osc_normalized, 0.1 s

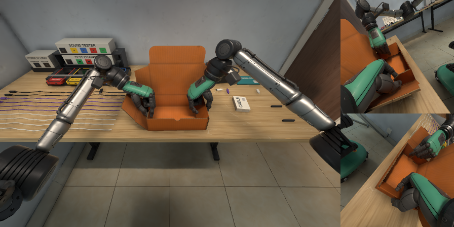R 565 -119 844, 0 -30 -95, 1 95 -30, 11, tips 15 29 124, 15 66 125, 7 44 71, -10 41 64, -22 39 57. L 550 82 835, -25 -19 -95, -5 98 -18, 0, tips 15 -42 124, 16 -54 125, 7 -45 63, -10 -43 55, -22 -42 51. Base. Head 0 31. Camera 195 0 1196, 71 0 -71, 0 -100 0

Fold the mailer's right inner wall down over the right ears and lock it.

[0.002, -0.004, -0.001, 0.015, 0.000, -0.001, 1.00, 0.003, 0.014, -0.003, 0.000, -0.007, -0.007, 0.000, 0.000, 0.000, 0.000, 0.000, 0.000, 0.000, 0.000, 0.000, 0.000, 0.000, 0.000, 0.000, 0.000, 0.000, 1.00, 0.000, 0.000, 0.000, 0.000, 0.000, 0.000, 0.000, 0.000, 0.000, 0.000, 0.000, 0.000, 0.000, 0.000, 0.000, 0.000, 0.000, 0.000, 0.000, 0.000]
